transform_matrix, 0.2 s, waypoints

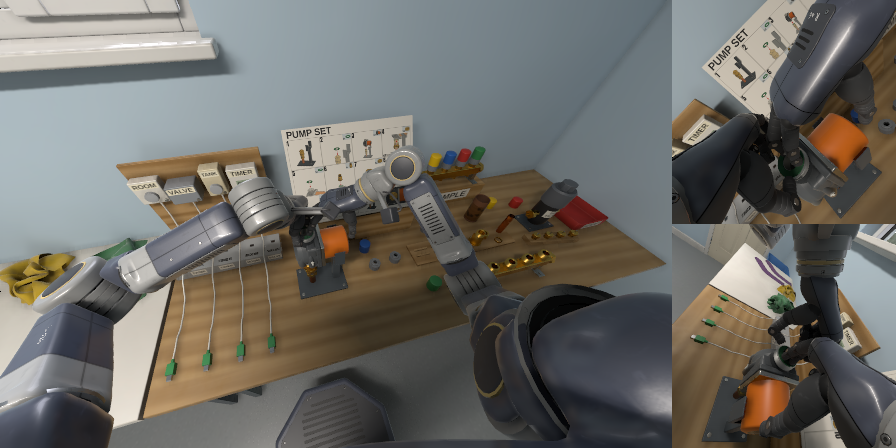R 454 -95 276, 5 13 -99, 29 95 14, 90, tips 15 -6 124, 23 99 126, 6 99 125, -10 40 66, -21 39 60. L 475 -29 276, 3 -5 -100, -95 29 -4, 30, tips 16 -16 107, 16 -78 107, 6 -44 74, -10 -40 66, -22 -39 59. Base. Head -14 49. Camera 110 -20 708, 64 -16 -75, -25 -97 0
right matrix: -0.956 0.290 0.047 0.454 0.294 0.946 0.134 -0.095 -0.006 0.142 -0.990 0.276; gripper: 0.090; thumb: 0.015 -0.006 0.124; index: 0.023 0.099 0.126; middle: 0.006 0.099 0.125; ring: -0.010 0.040 0.066; little: -0.021 0.039 0.060
left matrix: -0.295 -0.955 0.029 0.475 -0.954 0.294 -0.054 -0.029 0.043 -0.043 -0.998 0.276; gripper: 0.030; thumb: 0.016 -0.016 0.107; index: 0.016 -0.078 0.107; middle: 0.006 -0.044 0.074; ring: -0.010 -0.040 0.066; little: -0.022 -0.039 0.059
base: 0.000 0.000 0.000
head: -0.251 0.851

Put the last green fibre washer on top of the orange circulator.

right matrix: -0.956 0.291 0.046 0.453 0.294 0.947 0.131 -0.097 -0.005 0.138 -0.990 0.282; gripper: 0.089; middle: 0.006 0.098 0.125
left matrix: -0.296 -0.955 0.029 0.472 -0.954 0.294 -0.053 -0.020 0.042 -0.043 -0.998 0.291; little: -0.021 -0.039 0.059
